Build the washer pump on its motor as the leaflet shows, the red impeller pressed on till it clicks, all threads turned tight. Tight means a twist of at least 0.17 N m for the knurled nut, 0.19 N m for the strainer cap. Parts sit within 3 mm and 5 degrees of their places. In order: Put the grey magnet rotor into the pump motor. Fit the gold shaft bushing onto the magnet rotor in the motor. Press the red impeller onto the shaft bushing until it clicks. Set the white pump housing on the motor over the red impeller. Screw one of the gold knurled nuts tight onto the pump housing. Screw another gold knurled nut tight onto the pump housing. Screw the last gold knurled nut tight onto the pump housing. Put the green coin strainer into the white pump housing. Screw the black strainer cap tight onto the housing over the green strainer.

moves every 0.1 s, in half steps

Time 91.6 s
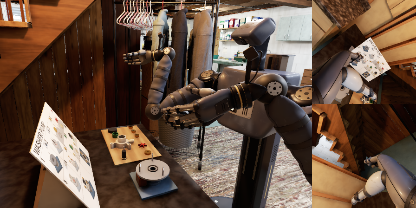C517 R461518530407508464465515592096t515488623i521606624m504606625r487607622l472604602e503583495 L517537382428511568559459569096t515512623i521394624m504394625r487393622l472396602e617584351

R504502500 L503502502
R503496502 L502496501
R503484502e511498490 L502484501e489486503
R502470504e512484491 L504470500e493472505
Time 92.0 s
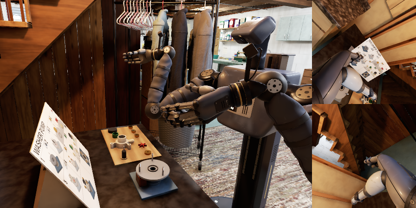C517 R461517530407508464465515592096t515488623i521606624m504606625r487607622l472604602e503581495 L516536382428512568559458569096t515512623i521394624m504394625r487393622l472396602e616582350

R505458503e511474490 L506458501e491460504
R505448503e505464491 L505450503e486454501
R503448502e505464491 L503450502e485454503
R503454502e508470491 L502454501e488458505
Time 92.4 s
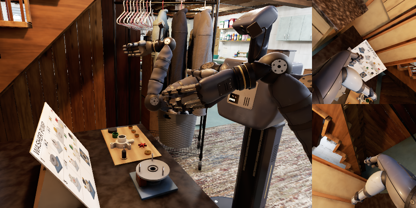C517 R461505530407508464465515592096t515488623i521606624m504606625r487607622l472604602e502571495 L517524382428512568559459569096t515512623i521394624m504394625r487393622l472396602e616572350

R503456502e511472490 L502456501e489458503
R505460503e512476488 L503460502e491460504
R505460503e512476488 L504462500e491462504
R503458502e511476490 L504460500e488462505
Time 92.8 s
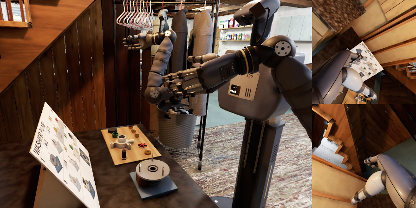C517 R462495530407508464465515592096t515488623i521606624m504606625r487607622l472604602e502561495 L517515382428512568559459569096t515512623i521394624m504394625r487393622l472396602e616563350

R502460504e512478488 L503460502e490462506
R502464504e514482488 L503464502e491464507
R503472502e519490488 L503474502e496470507
R505486503e517504487 L504486500
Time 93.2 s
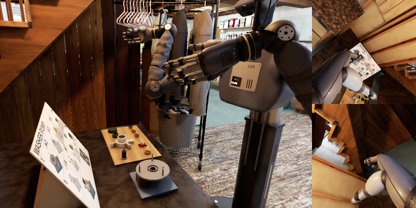C517 R461488530407508464465515592096t515488623i521606624m504606625r487607622l472604602e503553495 L517508382428511568559459569096t515512623i521394624m504394625r487393622l472396602e617555351

hold
hold
hold
hold
hold
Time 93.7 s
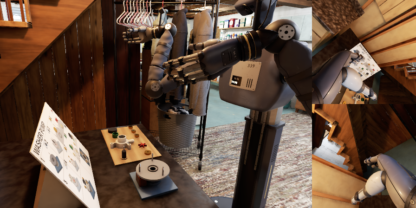C517 R461489530407508464465515592096t515488623i521606624m504606625r487607622l472604602e503553495 L516508382428512568559458569096t515512623i521394624m504394625r487393622l472396602e617554351

B501500493
B505500479
L500500504 B509500461
R495504504 B512499447
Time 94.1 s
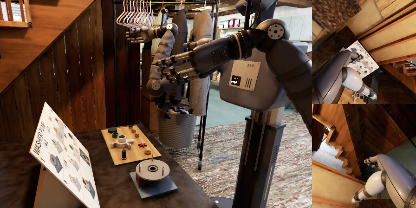C517 R465488539405507469471515594096t515488623i521606624m504606625r487607622l472604602e503553500 L511507388432511572563459566096t515512623i521394624m504394625r487393622l472396602e607554350

B513499439
R484506495 L482506494 B514499439
B512499445
B509499458
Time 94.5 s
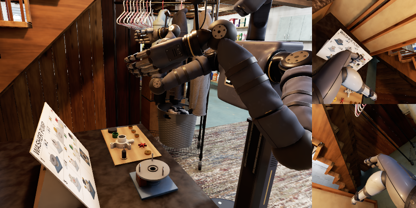C517 R472489563401508487488515598096t515488623i521606624m504606625r487607622l472604602e505555517 L489508406446511584574458553096t515512623i521394624m504394625r487393622l472396602e578554353

R504498500 B506500476
R508496498 L510496499
R504496493 L507498492
hold
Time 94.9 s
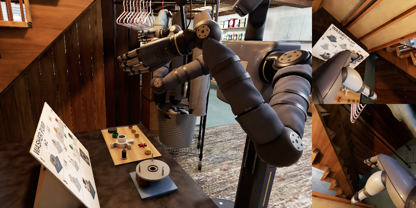C517 R475489569401508491492515599096t515488623i521606624m504606625r487607622l472604602e506555521 L486508412450511586576459550096t515512623i521394624m504394625r487393622l472396602e572554354

hold
L500500504
hold
hold
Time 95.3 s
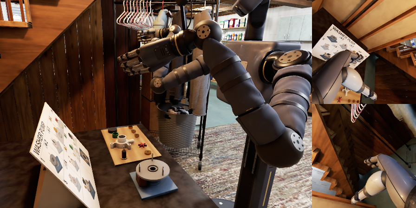C517 R474489569401508491492515599096t515488623i521606624m504606625r487607622l472604602e505555521 L486508411450511586576459550096t515512623i521394624m504394625r487393622l472396602e572554354

R501498498
hold
hold
Rm500499500
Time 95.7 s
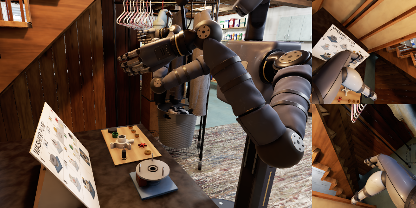C517 R474488568401508491492515599096t515488623i521606624m504606625r487607622l472604602e505555521 L486508411450511586576459550096t515512623i521394624m504394625r487393622l472396602e572554354

Ri498500500m500488501r500494501l500499500
Ri496500500m500457488r500467498l502482507
Ri495500500m502442464r502439474l505451500
Rm502457455r502446453l507438474
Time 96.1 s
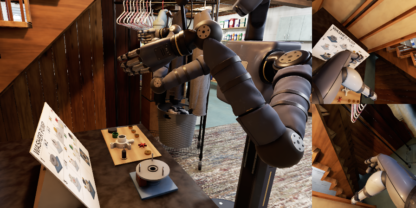C517 R474488568401508491492515599081t515488623i517606624m504562612r486568617l473581609e505555521 L486508411450511586576459550096t515512623i521394624m504394625r487393622l472396602e572554354

Ri498500500m502482466r504471452l505458454
Rr502493474
Rm500498493r500499492l501500481
Rm500499496r500500495l501501493
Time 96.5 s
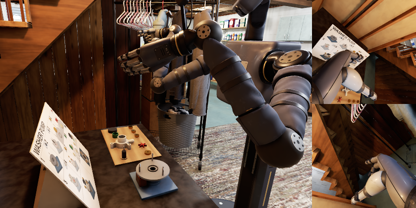C517 R474488568401508491492515599072t515488623i515605624m506544577r490539570l478539563e505555521 L486508411450511586576459550096t515512623i521394624m504394625r487393622l472396602e572554354

R492500502t500507501i500493501 L507502495
R473502510t500512501i500489501 L522508483
R457510507501496498500t500513501i500487501 L536512470
R447528492505492496500t500513500i500486500e523540509 L546516462
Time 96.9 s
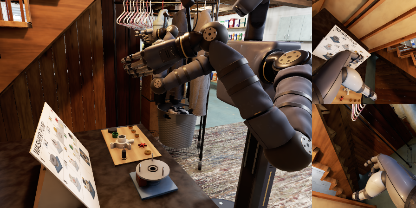C517 R470489570401508490492515599057t515497624i515596625m506543575r490540567l479540560e506556520 L489509409450511586576459550096t515512623i521394624m504394625r487393622l472396602e578556351

R452548472507488495500t500513500i500486500e539566516 L553520457
R469566450510484494500t500513500i500487500e558584520 L558522453
R488576430511482493500t500512500i500488500e571590521 L563522451
R501578424511480493500t500510500i500495500e576584524 L568522447e597512485
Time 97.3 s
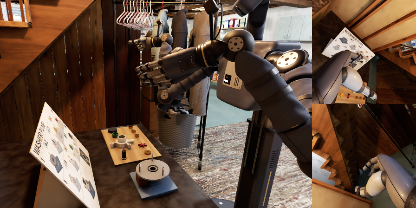C517 R461503559403514480481508598030t515514624i515577625m506543575r490540567l479540560e518573525 L503514397449511585576459550096t515512623i521394624m504394625r487393622l472396602e596558345

R505576424512476491500t500507500i500495500e580574533 L571526442e602516492
R505576424515474490500t500502500e581564529 L573526439e601522506
R504576426515474490500t500498500i499500500e583554525 L575526440e593530520
R505576424513472489500t500505499i500494499m500500499r500501498l500500499e581546529 L576528438e579540532
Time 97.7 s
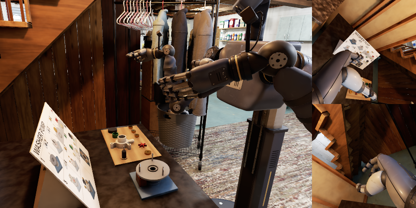C517 R462519543409522466466501594023t515520624i516573625m506543575r490540567l479540560e536588530 L517519386449511585576459550096t515512623i521394624m504394625r487393622l472396602e617563346

R505576424514472488500t500502500i500499500m500501500r500501499l500499500e576538521 L576530438e564546542
R502576425516470489500t500506499i500495499m500500499e568530510 L576530438e552546546
R501576424516470489500t500499500i500501500m500500501e563526507 L574528437
R503576423517470487500 L572528440
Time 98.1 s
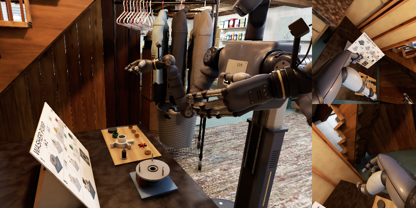C517 R463538524422536449444494583017t515524624i515570625m506543574r490541566l479539560e552595533 L536526370449511585576459551096t515512623i521394624m504394625r487393622l472396602e630572355

R503576423519468488500 L568528443
R502576425519468488500 L566526446
R501576424517470487500 L562524450
R502576422517470487500 L555522453
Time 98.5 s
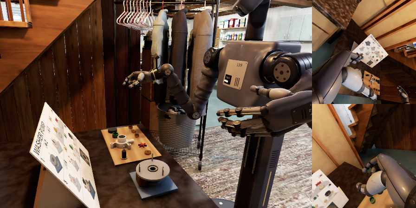C517 R465556506439551439426490566020t515522624i516571625m506543575r490541566l479539560e561597535 L550531359449512585576459551096t515512623i521394624m504394625r487393622l472396602e636577362

R502576422516468489500 L548520458
R501576424516470489500e507498516 L541516466
R502574422516470489500 L530512476
R502576422516472489500 L513506489
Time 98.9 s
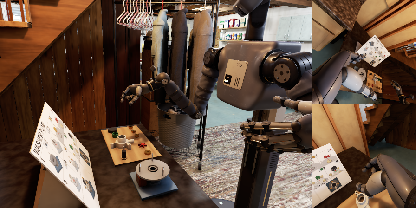C517 R466573489459564435412491546020t515522624i516571625m506543575r490541566l479539560e563597537 L559535351449511586576459550096t515512623i521394624m504394625r487393622l472396602e639578365

R502576422516472489500
R502576422515474490500
R502574425515476490500
R502570429512476491500 L500500500
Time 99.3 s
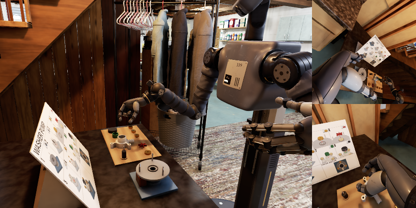C517 R467591471478574437404494526020t515522624i516571625m506543575r490541566l479539560e560597535 L559535351450511586576459550096t515512623i521394624m504394625r487393622l472396602e639578365

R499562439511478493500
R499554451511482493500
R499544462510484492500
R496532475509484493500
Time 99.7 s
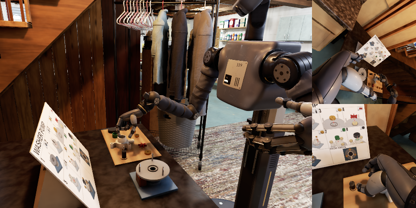C517 R467602461490580440401498513020t515522624i516571625m506543575r490541566l479539560e555596531 L559535351450511586576459550096t515512623i521394624m504394625r487393622l472396602e639578365

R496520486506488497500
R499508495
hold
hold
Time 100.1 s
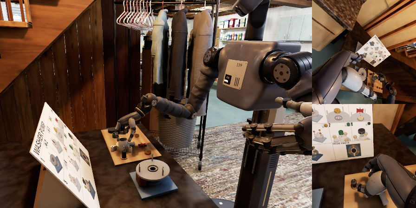C517 R467606458496582443400500506020t515522624i516571625m506543575r490541566l479539560e553596531 L559535351450511586576459550096t515512623i521394624m504394625r487393622l472396602e639578365

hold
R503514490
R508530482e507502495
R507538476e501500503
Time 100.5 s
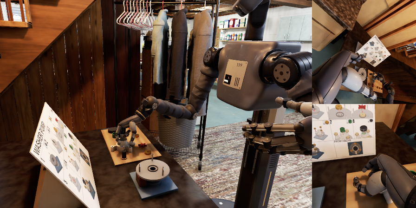C517 R468610455496582443400500506020t515522624i516571625m506543575r490541566l479539560e554596531 L559535351450511586576459550096t515512623i521394624m504394625r487393622l472396602e639578365

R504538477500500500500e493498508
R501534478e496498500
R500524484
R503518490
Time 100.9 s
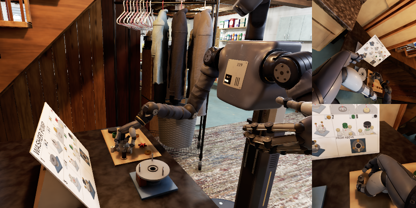C517 R468615451495582443400499506020t515522624i516571625m506543575r490540566l479539559e553595531 L560535351450511586576459550096t515512623i521394624m504394625r487393622l472396602e639578365

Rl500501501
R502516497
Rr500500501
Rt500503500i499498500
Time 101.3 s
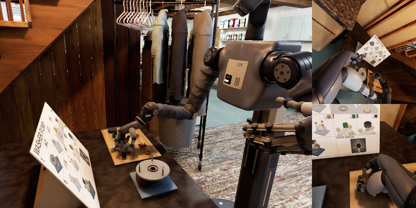C517 R468615451495583444400498506020t515522624i516571625m506543575r490540566l480539559e552595530 L560535351450511586576459550096t515512623i521394624m504394625r487393622l472396602e639578365

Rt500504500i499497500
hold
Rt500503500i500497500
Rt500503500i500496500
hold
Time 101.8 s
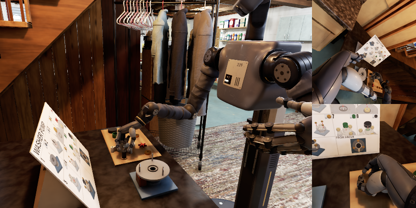C517 R468615451495583444400498506014t515527624i515568625m506543575r490540566l480539559e552595530 L560535351450511586576459550096t515512623i521394624m504394625r487393622l472396602e639578365

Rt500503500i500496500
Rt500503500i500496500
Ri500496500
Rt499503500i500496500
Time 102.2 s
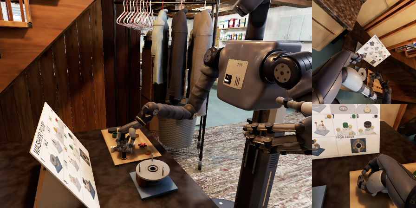C517 R468615451495583444400498506008t515530624i515563625m506543575r490540566l480539559e552595530 L560535351450511586576459550096t515512623i521394624m504394625r487393622l472396602e639578365

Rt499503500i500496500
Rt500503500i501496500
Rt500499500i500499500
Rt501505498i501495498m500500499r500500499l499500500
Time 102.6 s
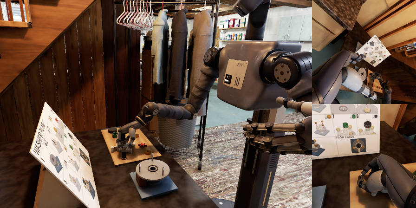C517 R468615451495583444400498506006t515531624i516561626m506543575r490540566l479539559e552595530 L560535351450511586576459550096t515512623i521394624m504394625r487393622l472396602e639578365

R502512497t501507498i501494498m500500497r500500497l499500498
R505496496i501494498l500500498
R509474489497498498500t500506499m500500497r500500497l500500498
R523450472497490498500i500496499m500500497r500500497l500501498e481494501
